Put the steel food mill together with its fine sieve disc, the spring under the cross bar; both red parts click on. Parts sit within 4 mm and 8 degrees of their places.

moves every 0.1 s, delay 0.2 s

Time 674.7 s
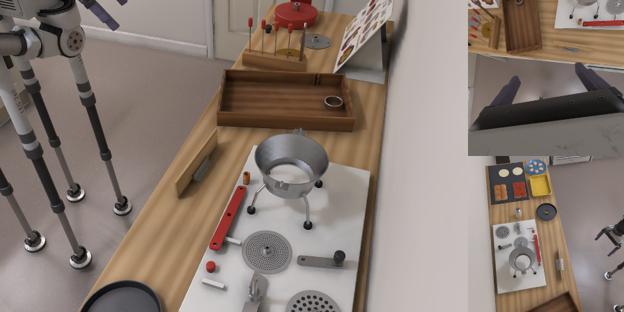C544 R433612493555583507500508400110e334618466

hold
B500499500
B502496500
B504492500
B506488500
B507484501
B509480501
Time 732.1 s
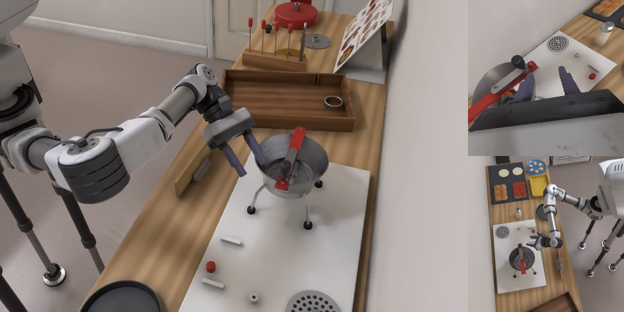C544 R511664407552555435422500438049e445618366

R473538469501504502500
R475539469501504501500
R476539470501504501500e482513481
R477538471501504501500e482499487
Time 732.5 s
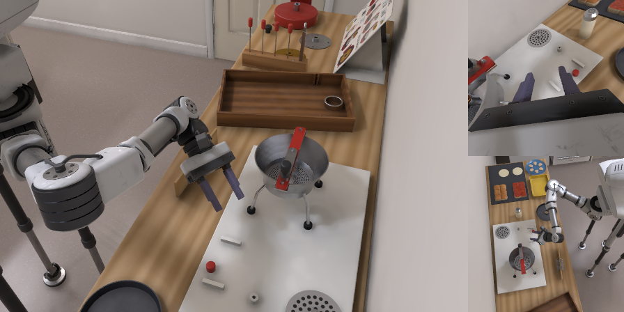C544 R498680395548557433419500442049e437622355

R478535473501504501500e484498490
R482527478e486503490
R487520485501502501500e490506491
R493511492
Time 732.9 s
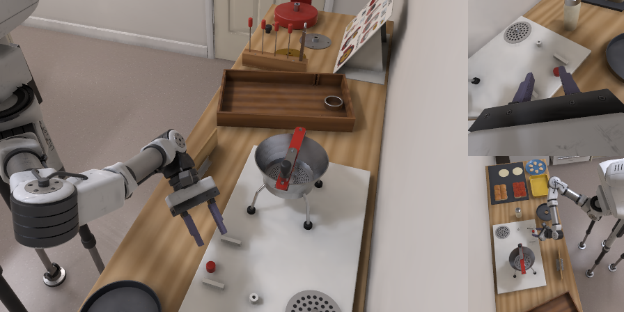C544 R488695383543558431416500446049e429624349

hold
hold
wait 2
R503508495500500500490
R505515489
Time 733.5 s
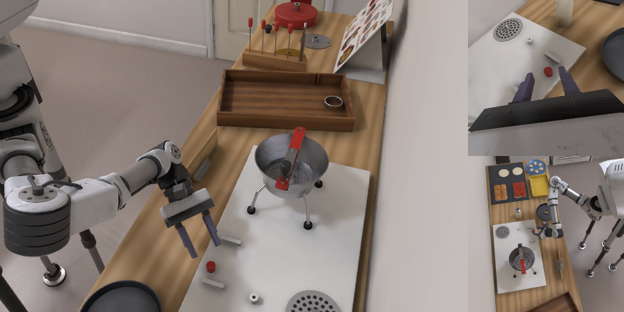C544 R486699380542559431415500447049e426625347

R506518486
R505517488
R503510493
hold
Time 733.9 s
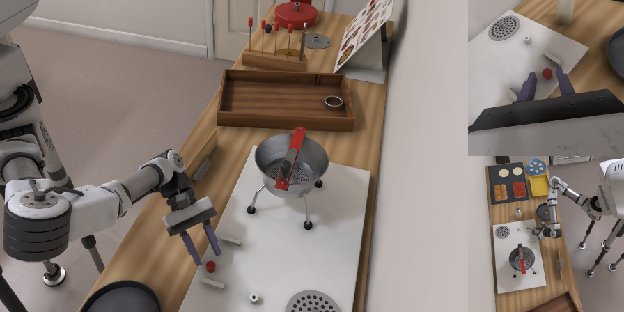C544 R488705376542559431415500447039e426629345

R500500500
R500500500500500500461
hold
hold
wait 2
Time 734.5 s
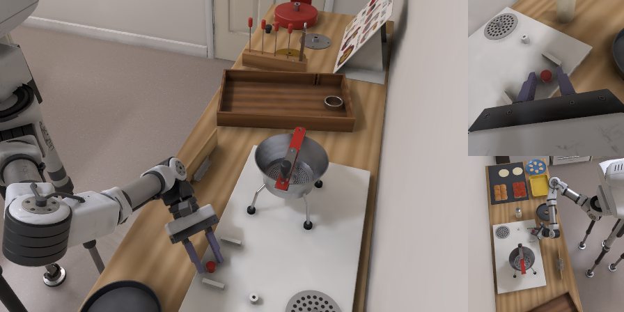C544 R488707375542559432415500447039e425629345

hold
hold
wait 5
R501489501
R503477504500498500500
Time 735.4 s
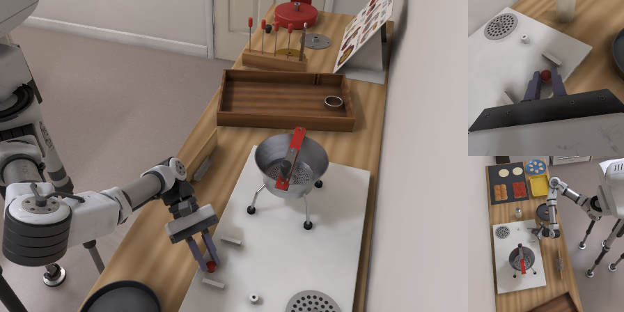C544 R488707375542559431415500447021e425629345

R511466513500494500500
R520461522500490500500
R525459527500488500500
R526459528500487500500e501492504
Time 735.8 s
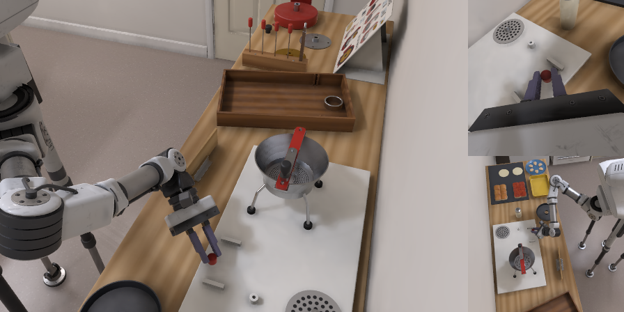C544 R490698377545559433417500444021e424624346

R526459528500486500500e501496503
R526459528500486500500e504501503
R526458529500487500500e507502503
R525459529500487499500e508499505
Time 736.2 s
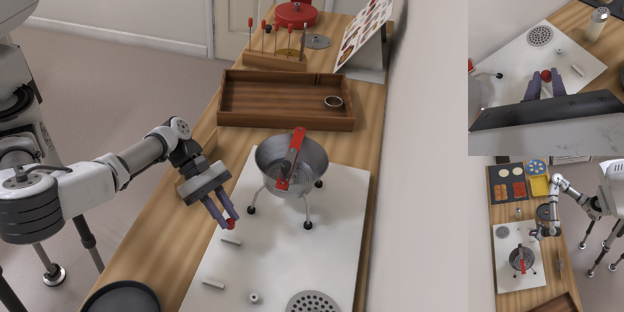C544 R502679390558560444431499428021e425619348

R526459529500486499500e508494508
R526460530500486500500e513504507
R529465532500486500500e518507510
R533473535500486500500
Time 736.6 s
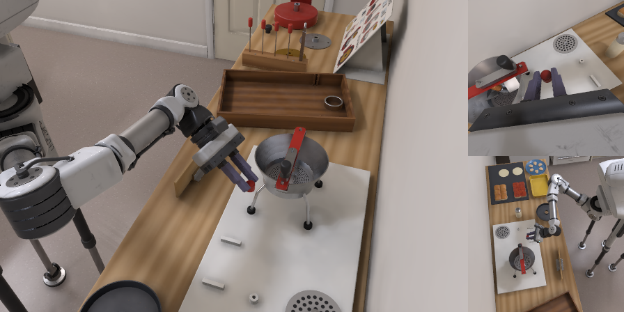C544 R512663401566559454444499417021e428618350

R536483539500486499500
R536492541500486499500
R533507536500487500500
R528518528500489500500
